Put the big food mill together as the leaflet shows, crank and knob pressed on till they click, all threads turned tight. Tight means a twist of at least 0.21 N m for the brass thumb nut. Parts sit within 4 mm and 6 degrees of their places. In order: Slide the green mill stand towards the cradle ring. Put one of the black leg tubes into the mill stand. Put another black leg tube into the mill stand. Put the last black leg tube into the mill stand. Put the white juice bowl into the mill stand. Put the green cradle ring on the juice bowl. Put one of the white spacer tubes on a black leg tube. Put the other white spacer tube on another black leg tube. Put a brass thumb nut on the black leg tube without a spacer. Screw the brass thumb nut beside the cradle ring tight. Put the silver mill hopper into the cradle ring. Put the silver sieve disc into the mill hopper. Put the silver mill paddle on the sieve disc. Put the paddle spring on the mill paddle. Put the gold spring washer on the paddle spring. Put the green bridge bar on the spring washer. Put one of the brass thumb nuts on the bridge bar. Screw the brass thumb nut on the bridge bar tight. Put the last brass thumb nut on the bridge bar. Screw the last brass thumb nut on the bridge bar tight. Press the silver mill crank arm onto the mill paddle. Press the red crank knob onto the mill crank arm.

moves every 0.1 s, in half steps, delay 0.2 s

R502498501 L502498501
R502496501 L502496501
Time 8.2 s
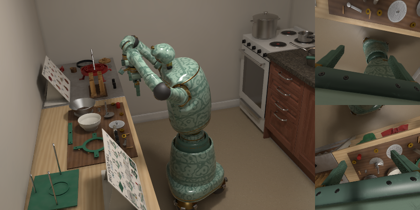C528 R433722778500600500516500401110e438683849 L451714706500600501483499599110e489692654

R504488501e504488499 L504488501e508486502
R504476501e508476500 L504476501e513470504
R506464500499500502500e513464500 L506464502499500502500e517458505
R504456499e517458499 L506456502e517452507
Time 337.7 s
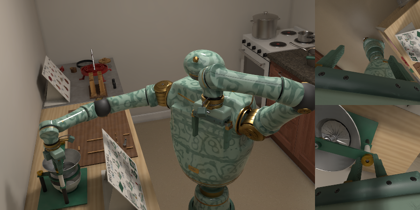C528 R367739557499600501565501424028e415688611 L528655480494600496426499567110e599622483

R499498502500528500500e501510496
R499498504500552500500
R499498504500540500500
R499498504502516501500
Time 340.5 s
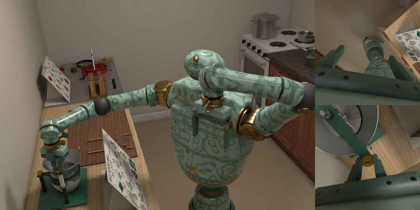C528 R367739558500600501597500477027e415686611 L528655481494600495426499567110e599622483

R498500499499550502500
hold
hold
hold
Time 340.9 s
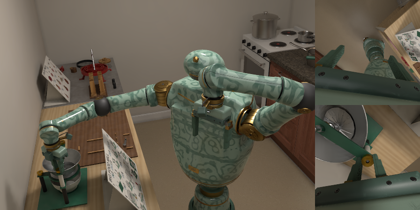C528 R367739558500600501586501450027e415687611 L528655481494600495426499567110e599622483

R498500501499520502500
R498500501500536500500
R498500501500530500500
hold
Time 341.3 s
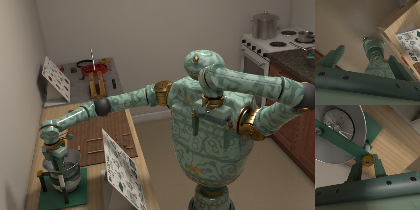C528 R367739558500600501583501445027e415687611 L528655481494600495426499567110e599622483

hold
R498500501499502502517
hold
R498500499500502500500
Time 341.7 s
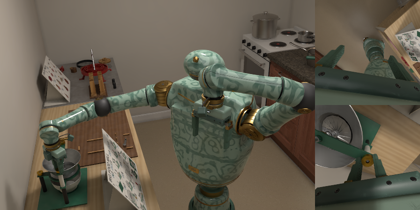C528 R367739558500600501576501435027e415688611 L528655481494600495426499567110e599622483

hold
R502494501
R505478506500496500500
R508458515500492500500
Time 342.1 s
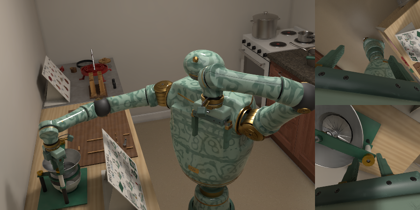C528 R366739558500600501575501434044e415688611 L527655481494600495426499567110e599622483

R515448527500486500500
R521448540500478500500
R528450552500470500500
R535454565500462500500
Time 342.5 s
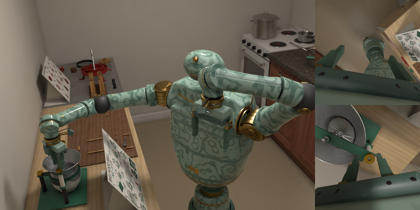C528 R368732560499600501579501439044e414684615 L528655481494600496426499567110e599622483

R544458582501454498500
R550462597501446498494
R559470610501438498500
R563478622501430498500
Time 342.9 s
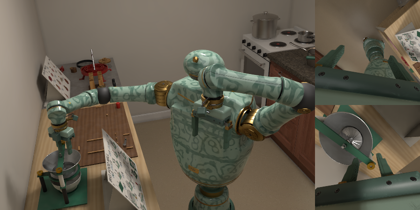C528 R375722574499600501592501462044e416680633 L528655481494600496426499567110e599622483

R566486627501428498500
R568494627501428498500
R569506625501428498500
R568518627502426499500
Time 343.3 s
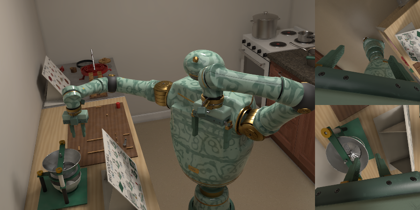C528 R388717598499600500600501509038e425676658 L528655481494600496426499567110e599622483

R568532627502426499500
R568542627501426498500e623486585
R568546627501428498500
R565550624500430500500
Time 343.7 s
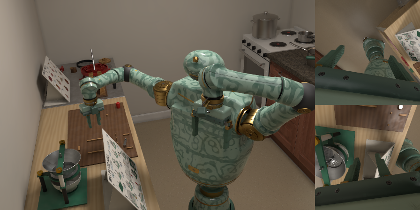C528 R402721624499600501581500558038e446673681 L528655481494600496426499567110e599622483

R559568614500434500500e618488538
R555590602501440498500e599502526
R547608587501450498500e573512516
R538618574502458501500e548520508
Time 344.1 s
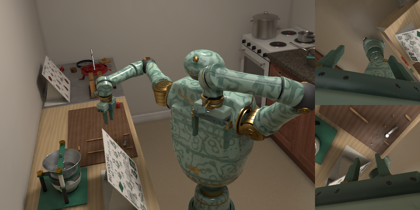C528 R416732650499600500543500590038e474670693 L528655481494600496426499567110e599622483

R531624557502466501500e524528505
R524624545502474501500e506538502
R516606530500482500500e498542499
R511582518500490500500e492538498
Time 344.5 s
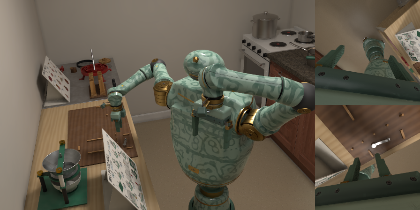C528 R425757666500600500511500599038e485674696 L528655481494600496426499567110e599622483

R505546510e494516500
R503514503502498501500e496506499
hold
hold
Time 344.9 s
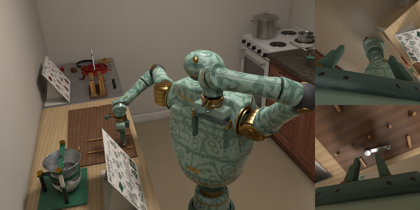C528 R427775671500600500502500600038e483681695 L527655481494600495426499567110e599622483

R498498499
hold
R500508500
R500520500
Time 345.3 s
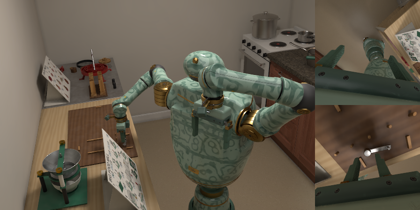C528 R428775671500600501501499600038e483682695 L528655481494600496426499567110e599622483

R500534500
R500542500
R502536501499500502500
R500524500
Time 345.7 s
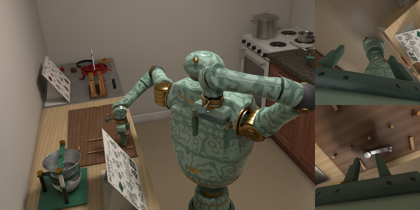C528 R427780671500600501501499600038e482684695 L528655481494600495426499567110e599622483

R500514500500500500462
hold
hold
hold
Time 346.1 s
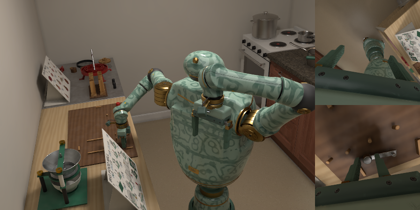C528 R428786671500600501501499600021e480687694 L528655481494600495426499567110e599622483

R500484500
R500452500
R499420496e521460506
R493398488500498500500e521450506
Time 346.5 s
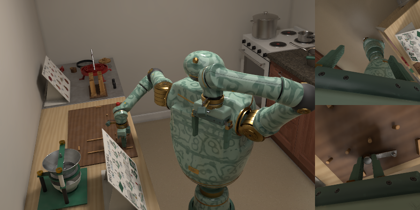C528 R427785671500600501501499600021e480686694 L528655481494600495426499567110e599622483

R480386475e504452501
R465384456498496499500e482456497
R449390434498494499500e453466490
R436404416500494500500e424478483
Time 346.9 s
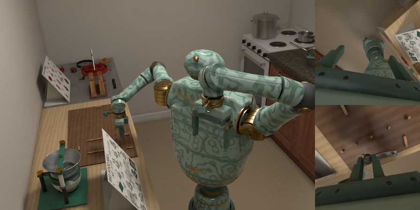C528 R425765668499600501501499600021e484676695 L528655481494600495426499567110e599622483

R426422400500494500500e399494474
R416438391500492500500e381504460
R413452386500492500500e378510448
R413458386500492500500e381512437
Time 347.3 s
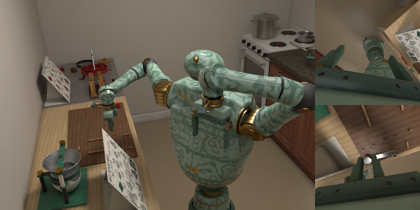C528 R412744652499600501497499600021e470671692 L528655481494600495426499567110e599622483

R413460386500492500500e387516426
R415464388499492502500e394520416
R415468388499492502500
R415472388499492502500
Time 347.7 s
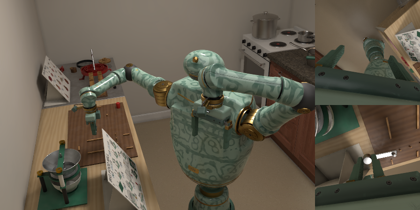C528 R394735628500600501491499600021e444674679 L528655481494600495426499567110e599622483

R417474389499492502500
R421478397499494502500
R430480412499494502500
R442482428
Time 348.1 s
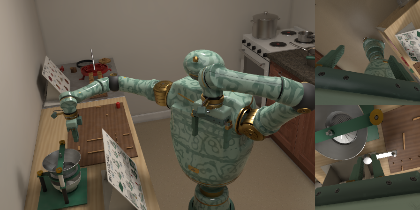C528 R378730607501600501486499599021e425678657 L528655481494600495426499567110e599622483

R457484449501496504500
R472488469
R486492485
hold
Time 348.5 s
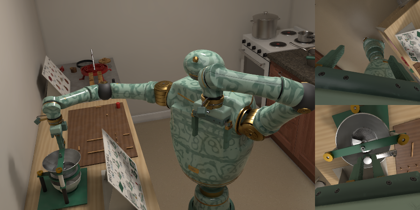C528 R363726588500600501482499598021e416678636 L528655481494600495426499567110e599622483

R499498502500500500500
hold
hold
R499504502
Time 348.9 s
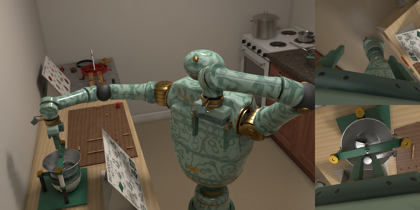C528 R361725586499600501482499598021e416678633 L528655481494600495426499567110e599622483

R499510502
R500520500
R502524501
R502522501502500501500
